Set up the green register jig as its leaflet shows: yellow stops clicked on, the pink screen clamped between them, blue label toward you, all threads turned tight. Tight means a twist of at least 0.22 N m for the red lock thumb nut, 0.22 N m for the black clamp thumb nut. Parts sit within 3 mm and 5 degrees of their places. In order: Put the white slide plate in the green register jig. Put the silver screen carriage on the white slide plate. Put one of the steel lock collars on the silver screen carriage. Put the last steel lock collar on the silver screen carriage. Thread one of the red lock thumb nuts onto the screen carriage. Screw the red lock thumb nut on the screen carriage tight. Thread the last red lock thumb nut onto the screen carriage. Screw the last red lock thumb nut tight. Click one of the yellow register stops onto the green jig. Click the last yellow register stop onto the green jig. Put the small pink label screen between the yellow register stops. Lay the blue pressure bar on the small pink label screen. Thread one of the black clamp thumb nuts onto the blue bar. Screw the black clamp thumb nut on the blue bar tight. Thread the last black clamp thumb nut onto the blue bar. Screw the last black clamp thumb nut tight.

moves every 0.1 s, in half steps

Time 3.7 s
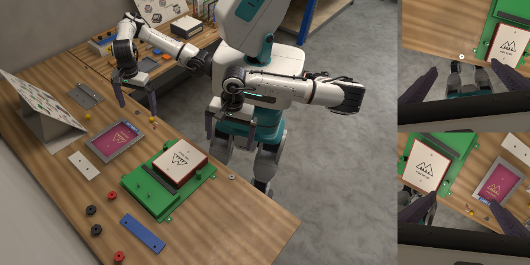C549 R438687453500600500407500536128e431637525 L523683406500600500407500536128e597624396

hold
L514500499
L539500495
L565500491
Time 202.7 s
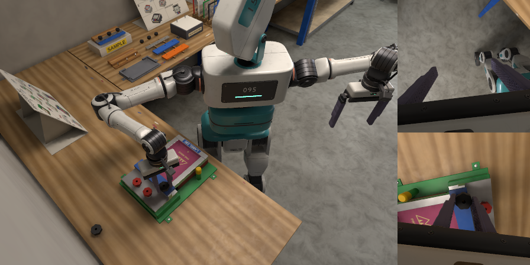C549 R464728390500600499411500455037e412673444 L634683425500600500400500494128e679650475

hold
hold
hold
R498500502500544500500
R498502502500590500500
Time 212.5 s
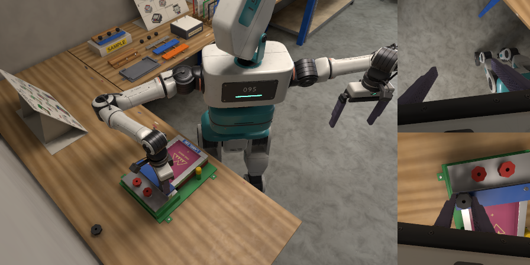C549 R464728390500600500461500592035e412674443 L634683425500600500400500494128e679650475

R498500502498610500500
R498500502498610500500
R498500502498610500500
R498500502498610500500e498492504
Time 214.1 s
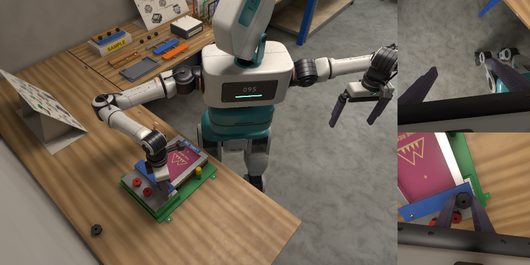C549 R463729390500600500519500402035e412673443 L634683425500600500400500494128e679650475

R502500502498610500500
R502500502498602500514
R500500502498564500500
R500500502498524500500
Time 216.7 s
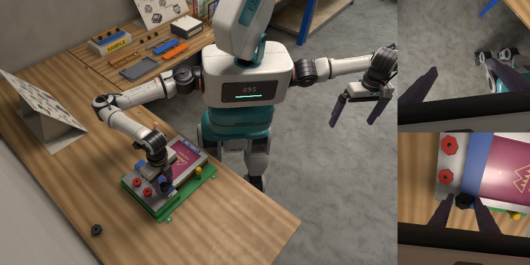C549 R464729390500600500557500582049e412673443 L634683425500600500400500494128e679650475

R500500500500390500500
R500500500500390500500
R500500500500392500500
R500500502500392502500
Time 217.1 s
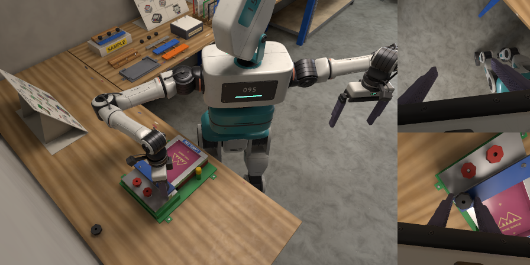C549 R464729390500600500477500597049e412673444 L634683425500600500400500494128e679650475

R500500500500390502500
R500500500500390500500
R500500500500392500500
R500500500500392500500
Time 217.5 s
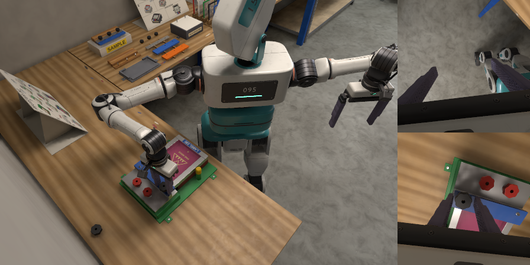C549 R464729390500600499413501549049e412674444 L634683425500600500400500494128e679650475

R500500500500390502500e502494496
R500500500500390502500
R500500500500390500500
R500500500500398500460
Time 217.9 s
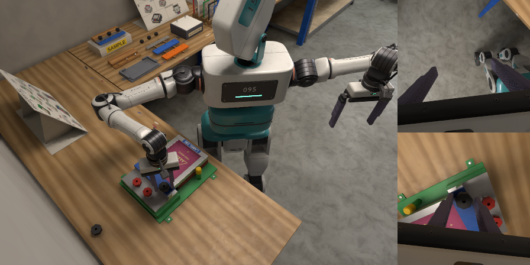C549 R464729390500600500406500467049e412673444 L634683425500600500400500494128e679650475

R500500500500436500460
R500500500500476502460
R500500500500494502500
hold
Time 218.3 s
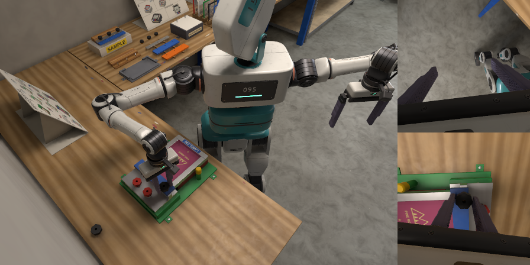C549 R463729390500600500419499441038e412674443 L634683425500600500400500494128e679650475

R500500500500500500490
R500500500500500500490
R500500500500500500490
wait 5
R500500500500546498500
R500500500500594498500
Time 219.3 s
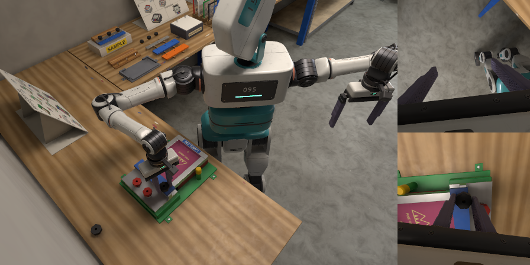C549 R464729390500600500412500453037e412674443 L634683425500600500400500494128e679650475

R500500500500608500500
R500500500500608498500
R500500500500610498500e496494506
R500500500500610498500
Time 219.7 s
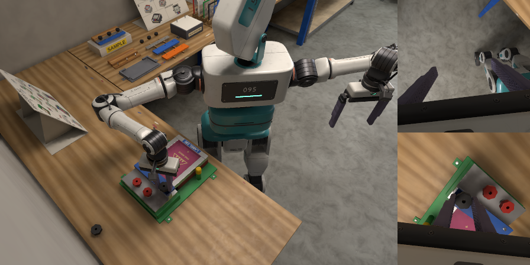C549 R464729390500600500406500533037e412673443 L634683425500600500400500494128e679650475

R500500500500610498500
R498500500498610498500
R498500500498610498500
R498500500498610500500
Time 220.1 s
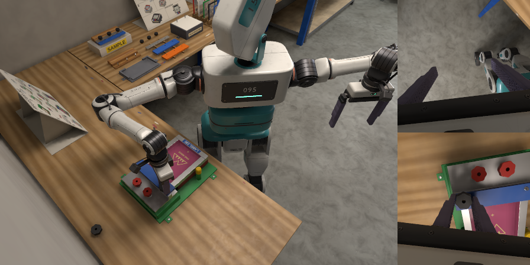C549 R464729390500600500461500592037e412674443 L634683425500600500400500494128e679650475

R498500500498610500500
R498500502498610500500
R498500502498608500500
R498500502498608500500e495492508
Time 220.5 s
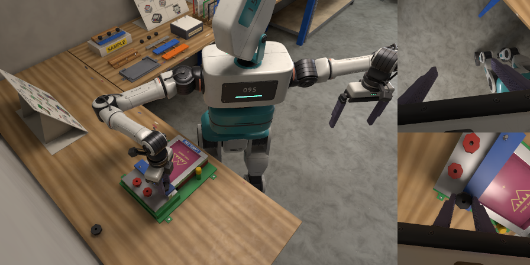C549 R464729390500600500542500591037e412674443 L634683425500600500400500494128e679650475

R498500502498610500500
R498500502498610500500
R498500504498610500500
R498500504500610500500
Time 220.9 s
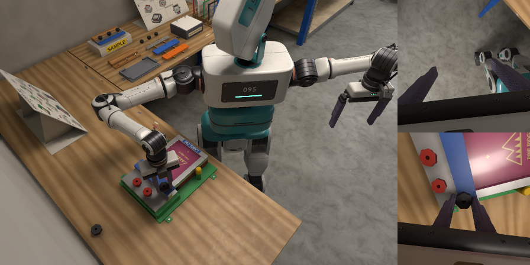C549 R464729390500600499596500529037e412673444 L634683425500600500400500494128e679650475

R500500504500610500500
R500500504500608500500
R500500504502608500500
R500500504502610498500
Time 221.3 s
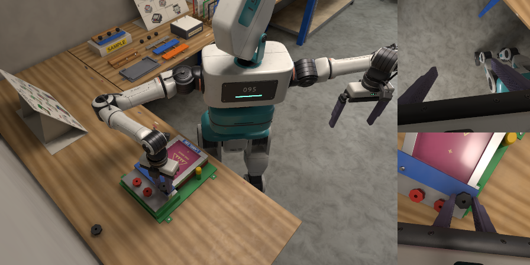C549 R464729390500600499586500449037e412674443 L634683425500600500400500494128e679650475

R500500504500610498500e498494504
R500500504500608498500
R502500502500608498500
R502500502500610498500
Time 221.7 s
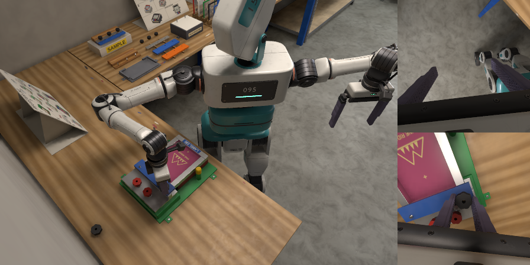C549 R463729390499600500520500402037e412674443 L634683425500600500400500494128e679650475

R502500502500610498500
R502500502498602498511
R502500502498564498500
R500500502500526498500
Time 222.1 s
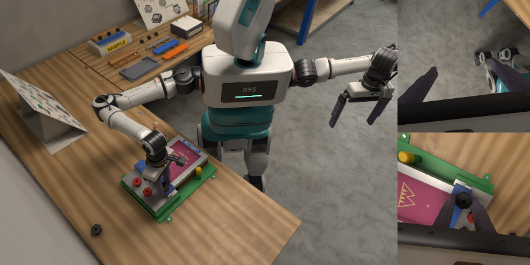C549 R463729390500600500452500412037e412674443 L634683425500600500400500494128e679650475

hold
R500500498498500500500
hold
hold
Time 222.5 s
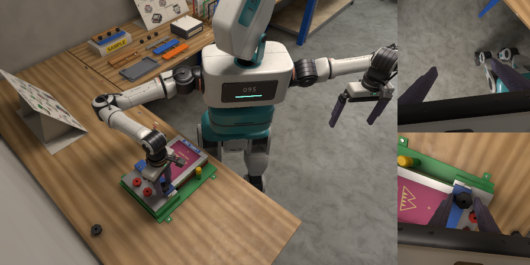C549 R464729390500600499450500414048e412674444 L634683425500600500400500494128e679650475

hold
hold
R500500500500454500500
R500500500500408500500
R500500500500392502500e498494502
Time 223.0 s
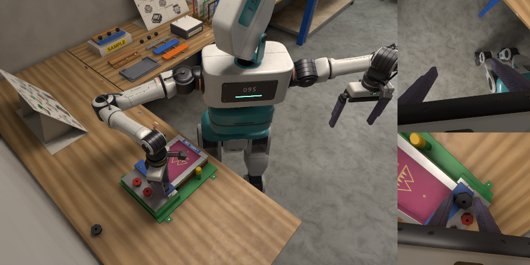C549 R464729390500600500492500400048e412674444 L634683425500600500400500494128e679650475

R500500500500390502500
R500500500500390500500
R500500500500390500500
R500500500500392500500
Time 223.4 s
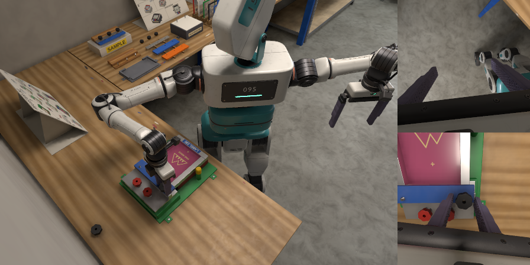C549 R464729390500600500569500428048e412674444 L634683425500600500400500494128e679650475

R500500500500392502500
R500500500500390502500
R500500500500390500500
R500500500500390500500
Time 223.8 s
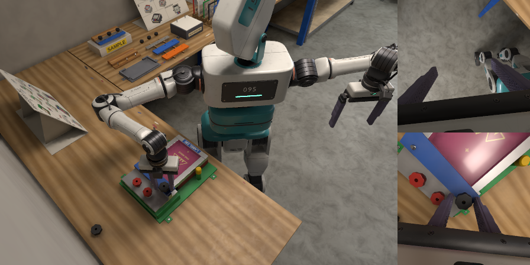C549 R464729390500600500600500503048e412674443 L634683425500600500400500494128e679650475

R500500500500392500500
R500500500500392500500e498492502
R500500500500390500500
R500498500500390500500
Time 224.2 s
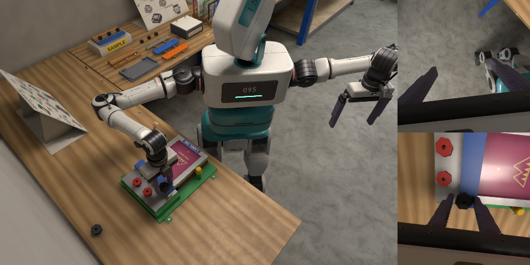C549 R464729390500600499565500576048e412673444 L634683425500600500400500494128e679650475

R500500502500390500500
R500500500500392500500
R500500500500392502500
R500500500500390502500
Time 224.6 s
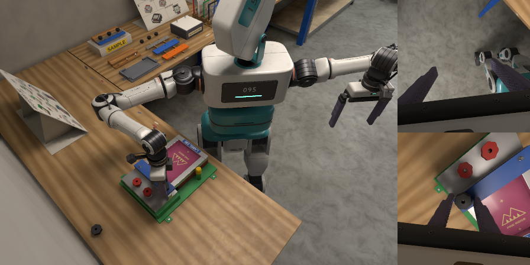C549 R464729390500600499488501599048e412674444 L634683425500600500400500494128e679650475

R500500500500390500500
R500500500500392500500
R500500500500392502500
R500500500500390502500e502494496
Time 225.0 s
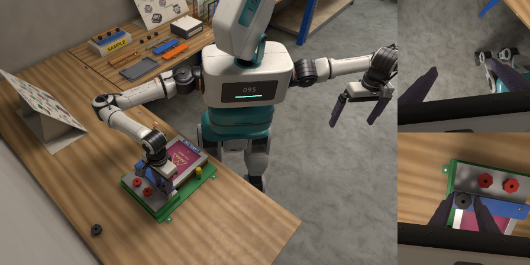C549 R464729390500600499418500557048e412674444 L634683425500600500400500494128e679650475

R500500500502390500500
R500500500500390500500
R500502500500390500500
R500500500500392502500
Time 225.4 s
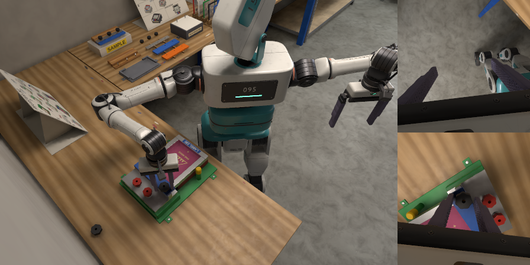C549 R463729390500600500403500477048e412674444 L634683425500600500400500494128e679650475

R500500500500398502460
R500500500500434500460
R500500500500476500460
R500500500500496500500
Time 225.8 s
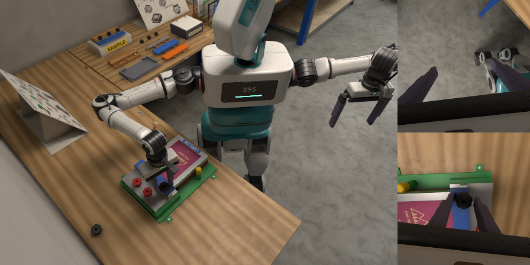C549 R464729390500600500419500441048e412674444 L634683425500600500400500494128e679650475

R500500500
R500500500500500500500
R500500500500500500463
hold
hold
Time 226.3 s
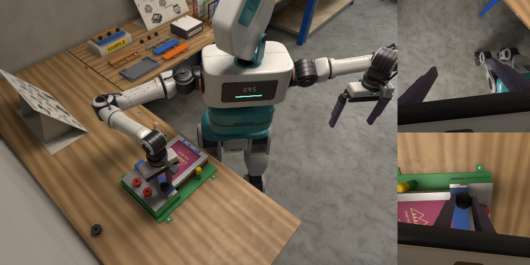C549 R463729390500600500419500441036e412674444 L634683425500600500400500494128e679650475

R500500500500546500500
R500500500500592500500
R500500500500608500500e498496502
R500500500500610500500
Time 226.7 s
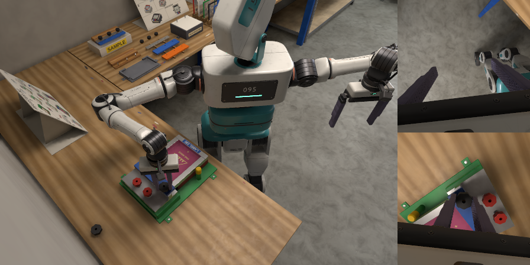C549 R464729390500600500400500503036e412674443 L634683425500600500400500494128e679650475

R500500500500610500500
R500500500500610498500
R498500500500610498500
R498500500498608500500
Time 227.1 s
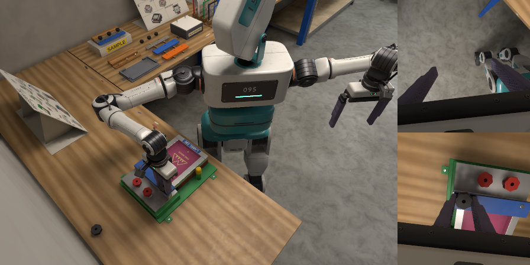C549 R464729390500600500435500576036e412674443 L634683425500600500400500494128e679650475

R498500500498608500500
R498500500498610500500e498494504
R498500502498610500500
R498500502498610500500
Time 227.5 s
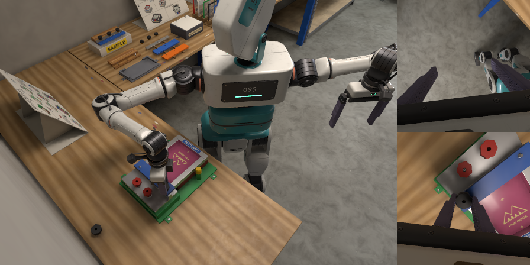C549 R464729390500600500512500599036e412674443 L634683425500600500400500494128e679650475

R498500502498610500500
R498500502498610500500
R498500502500610500500
R498500502500610500500
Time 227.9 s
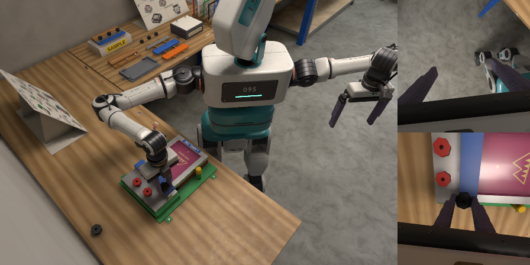C549 R464729390500600500582500557036e412674443 L634683425500600500400500494128e679650475

R498500504500610500500
R498500504500610500500e500494500
R500500504500608500500
R500500504500608498500
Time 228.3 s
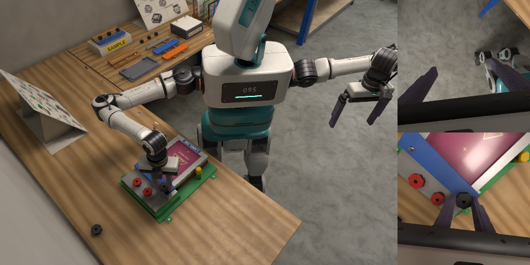C549 R464729390500600499597500478036e412674443 L634683425500600500400500494128e679650475

R500500504500610498500
R500500504500610498500
R500500504500610498500
R500500502500610498500
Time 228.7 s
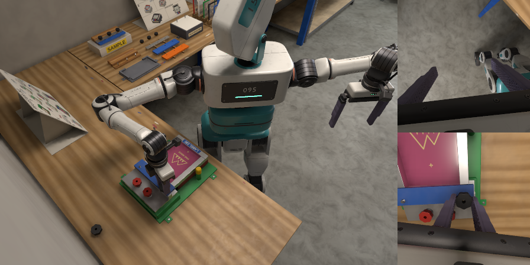C549 R463729390500600500548500412036e412674443 L634683425500600500400500494128e679650475

R500500502500608498500e498494504
R502500502500608500500
R502500502500610500500
R500500502500602500513
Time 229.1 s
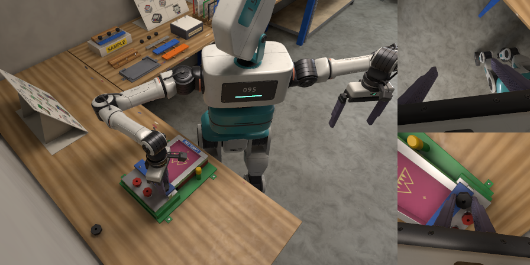C549 R463729390500600500468500405036e412674443 L634683425500600500400500494128e679650475

R500500502500566500500
R500500502498526500500
hold
R500500500500500500500
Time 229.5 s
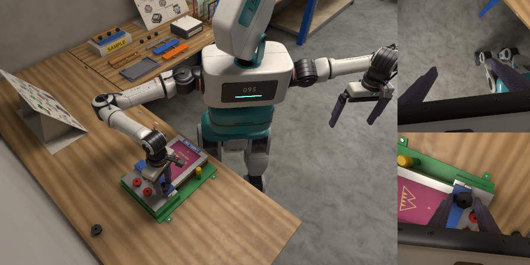C549 R463729390500600499450500414049e412674444 L634683425500600500400500494128e679650475

hold
hold
R500500500
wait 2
R500500500500458500500
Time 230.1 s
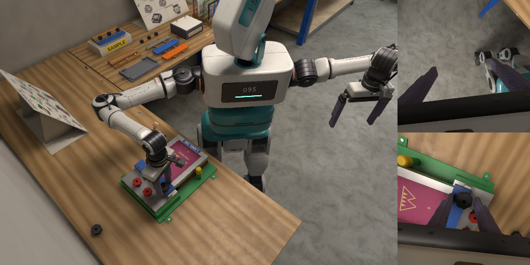C549 R463729390500600500450500414049e412674444 L634683425500600500400500494128e679650475

R500500500500416500500
R500500500500402500500
R500500500500402500500
R500500500500400502500
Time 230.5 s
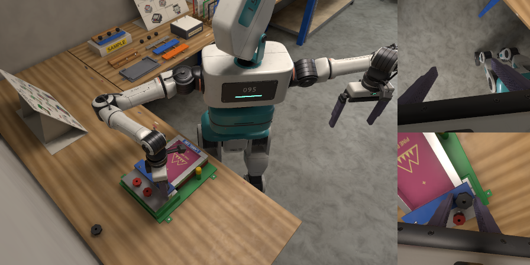C549 R463729390500600500526500403049e412674444 L634683425500600500400500494128e679650475

R500500500500400502500e500492498
R500500500500402500500
R500500500500402500500
R500500500500400500500
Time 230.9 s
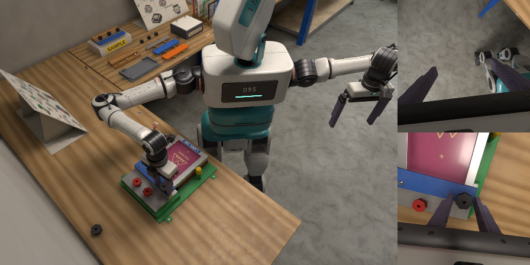C549 R464729390500600500585500448049e412673443 L634683425500600500400500494128e679650475

R500500500500400500500
R500500500500402500500
R500500500500402500500
R500500500500400500500
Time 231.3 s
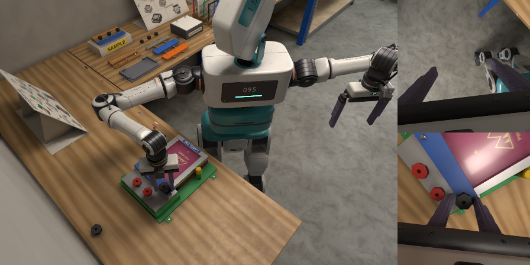C549 R464729390500600500598500521049e412674443 L634683425500600500400500494128e679650475

R500500500500400500500
R500500500500402500500
R500500500500402500500
R500500500500400500500
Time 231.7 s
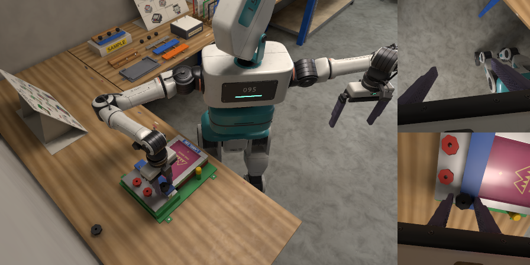C549 R463729390500600500557500582049e412674444 L634683425500600500400500494128e679650475

R500500500500400500500e500494500
R500500500500402500500
R500500500500408500460
R500500500500440500460
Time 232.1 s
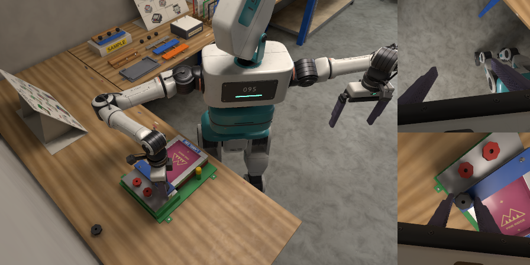C549 R464729390500600500490500600049e412674444 L634683425500600500400500494128e679650475

R500500500500478500460
R500500500500496500500
hold
R500500502500500500462
hold
